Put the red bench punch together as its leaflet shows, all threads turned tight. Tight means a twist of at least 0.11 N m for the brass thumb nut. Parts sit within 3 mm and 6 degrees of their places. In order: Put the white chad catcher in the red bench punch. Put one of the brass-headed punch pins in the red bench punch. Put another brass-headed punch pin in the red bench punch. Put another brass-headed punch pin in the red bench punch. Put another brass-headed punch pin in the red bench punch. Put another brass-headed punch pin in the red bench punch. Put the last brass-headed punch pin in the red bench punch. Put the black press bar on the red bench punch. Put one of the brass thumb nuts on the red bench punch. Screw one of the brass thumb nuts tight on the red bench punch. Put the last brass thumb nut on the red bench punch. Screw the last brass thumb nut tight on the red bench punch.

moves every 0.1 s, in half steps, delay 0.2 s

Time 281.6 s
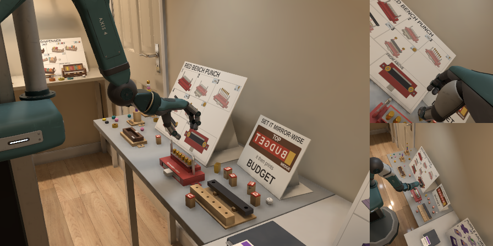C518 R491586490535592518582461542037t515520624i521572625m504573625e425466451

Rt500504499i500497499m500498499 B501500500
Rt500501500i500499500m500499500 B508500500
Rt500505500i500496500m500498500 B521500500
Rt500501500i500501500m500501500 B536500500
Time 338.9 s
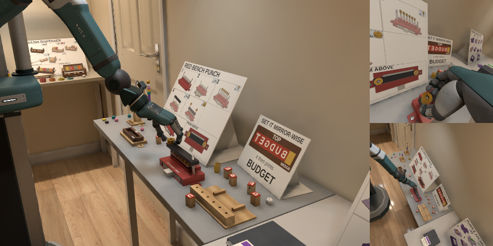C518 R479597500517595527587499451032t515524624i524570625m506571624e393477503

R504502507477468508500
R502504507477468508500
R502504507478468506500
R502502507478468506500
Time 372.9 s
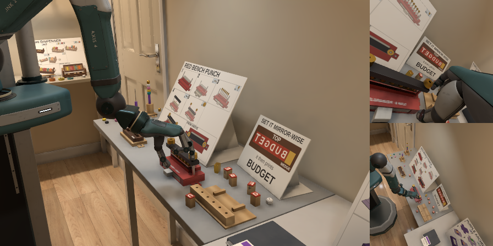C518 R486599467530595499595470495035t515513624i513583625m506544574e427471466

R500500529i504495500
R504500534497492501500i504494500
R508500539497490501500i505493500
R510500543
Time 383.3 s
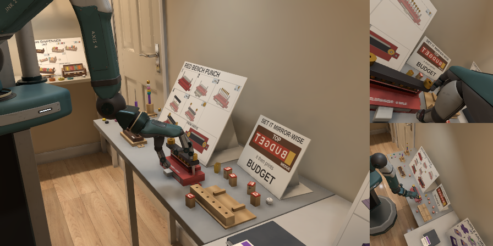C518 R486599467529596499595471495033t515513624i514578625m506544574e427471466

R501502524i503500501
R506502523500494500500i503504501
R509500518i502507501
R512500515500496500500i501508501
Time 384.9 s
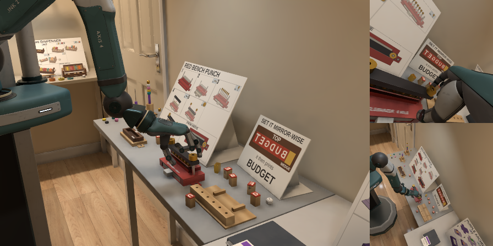C518 R490600469529596499596471497039t515513624i515589625m506544574e428471467

R488500489501502498500i500492501
R486500493i501491501
R486500496500500500500i502491500
R487500501i502490500
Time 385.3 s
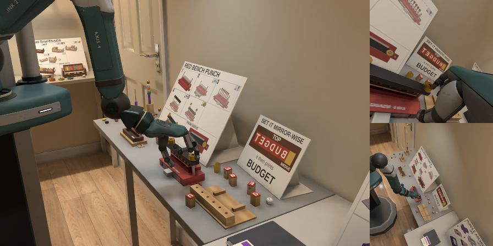C518 R489600467530596499595470495037t515513624i513586625m506544574e428471466

R487500506i502490500
Ri503491500
R496500507i503493500
Ri503495500
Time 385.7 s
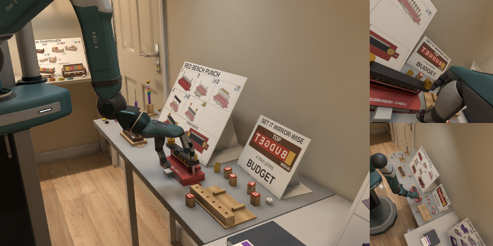C518 R486600466529596499595471495034t515513624i513580625m506544574e427471466

Ri503498500
hold
Ri503500500
Ri502501500
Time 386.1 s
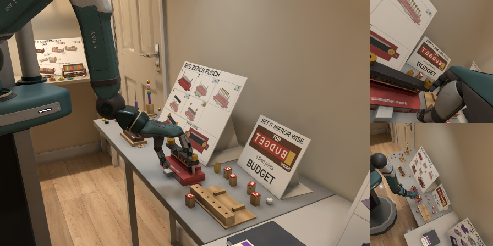C518 R486599466530596499595470495032t515513624i515576625m506544574e427471466

Ri502502500
R498502511
R496502517500496500500i502503501
R497500522500494500500i503503501
R499500526
R503500528498492499500
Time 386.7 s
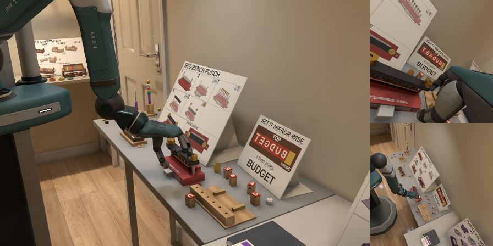C518 R485600467529596499595471495033t515513624i514578625m506544574e427471466

R509500530i505505501
R513502523499494502500i503509501
R515502517i502511501
R515500513500496500500i501513500
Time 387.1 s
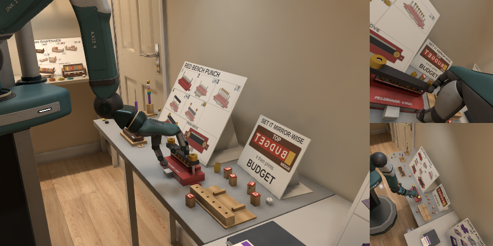C518 R485600470530595499595470498030t515513624i517573625m506544574e427471468

R519500511i501515500
R521502504i500517500
R518500498500500500500i499514500
R512500493i498507500
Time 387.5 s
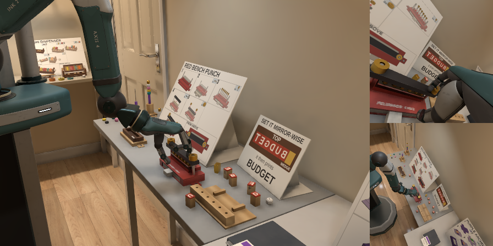C518 R487600473530596500596470500032t515513624i519576625m506544574e428471469

R508498491500502500500i498501500
R507500490i497494500
R504500486500504500500i498491500
R500500486i498492500
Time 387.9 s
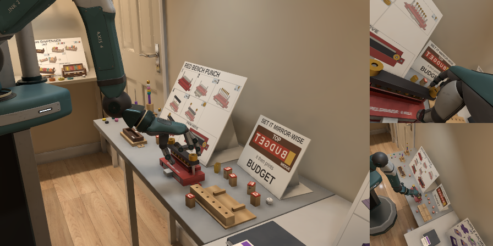C518 R490600472529596500596471499039t515513624i517590625m506544574e428472468

R497500483500504500500i499492500
R492500483500504500500i499491500
R488500485i499490500
R486500488500502500500i499489500
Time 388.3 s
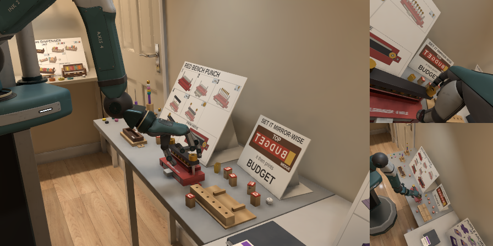C518 R490600469530596499595470497037t515513624i516587625m506544574e428472467

R484500492500502500500i500488499
R483500496i501487499
R483500501i502488499
R484500506i503489500
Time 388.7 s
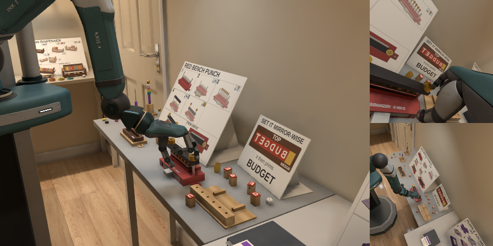C518 R489600467530595498595470495036t515513624i513584625m506544574e428471466

R487500513500498500500
R489500517500496500500i502495500
R492500519i503496500
Ri503496500
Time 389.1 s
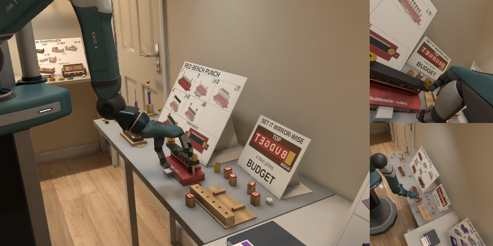C518 R486600467530596499595470495032t515513624i513577625m506544574e427471466

Ri504495500
R497498519
R497498519498494499500
Ri505494500
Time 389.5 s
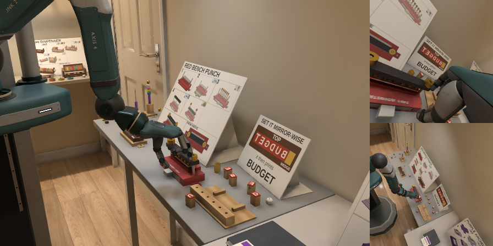C518 R485600467529596499595471494034t515513624i513580625m506544574e427471466

R498498518
R498496518497496501500i506494500
R491492511
R482486505497498501500i506493500
R489474505494494501500i505496500
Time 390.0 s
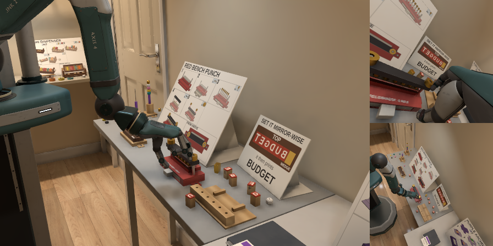C518 R485600467529596499596471495034t515513624i513581625m506544574e427471466

R504470505491490503500i499502500
R516476506484484506500i497505500
R522486507477480509500i496505500
R523492508476476510500
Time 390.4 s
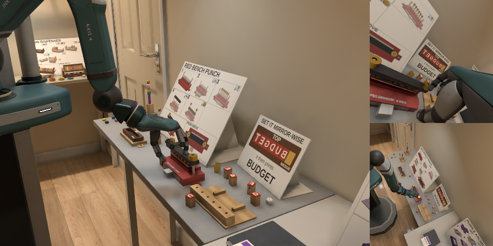C518 R484595467528596495596472500032t515513624i518576625m506544574e423467466

R523492508476476510500i499502500
R523492508476476510500
R523494508477476509500
R522494510477476509500
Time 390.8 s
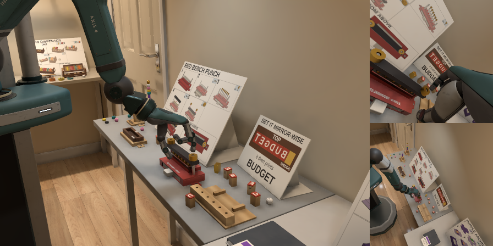C518 R489593468523596483596481520034t515513624i515580625m506544574e421464468

R521494509477474509500
R519494508477476509500
R517494507480478508500
R514496504487484506500
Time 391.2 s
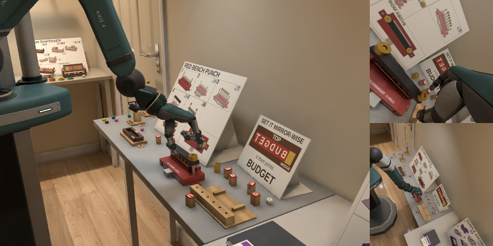C518 R493592469521593471592492540034t515513624i515580625m506544574e420464469

R509496504491490503500
R505498503496494502500
hold
R500500500500500500500
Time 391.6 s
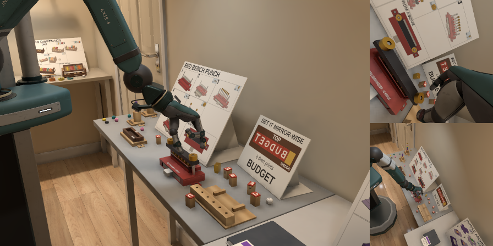C518 R495591470520591464587500549034t515513624i515580625m506544574e420464470

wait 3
Ri500501500m500500501
Rt500494501i502508501m499501512
Rt500485501i505517501m498514535
Rt500479500i506519500m499537547
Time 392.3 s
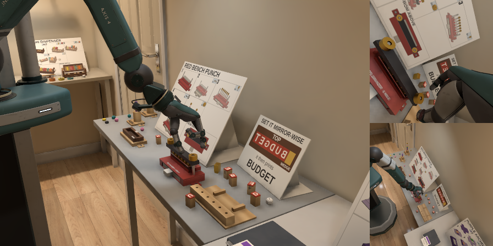C518 R496591470520591464587500550034t515513624i515581625m506544575e420464470

Rt500481498i506517498m501558538
Rt500488498i504510498m502545518
Rm502528502
Rm501513499
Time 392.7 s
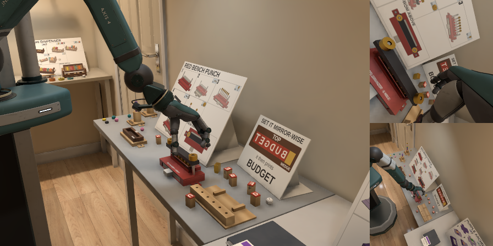C518 R496591470520591464587500550088t515491624i522603625m505586625e420464470

Rm500507500
R500504500t500511501i501488501m500487500
R500512500t500516501m500488500
R500518500t500515501i500487500m500489500
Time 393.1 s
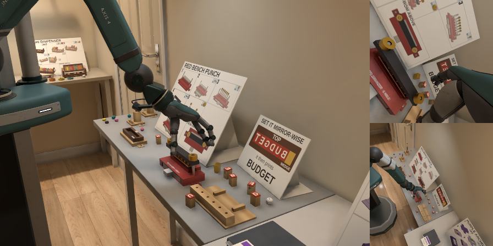C518 R496591470520591464587500550096t515488623i523605624m507606625e420464470

R500520500t500512500i500490500m500488500
R500520500t500513500i500488500m500488500
R500520500t500513500i500488500m500488500
R500514500t500512500i500489500m500488500
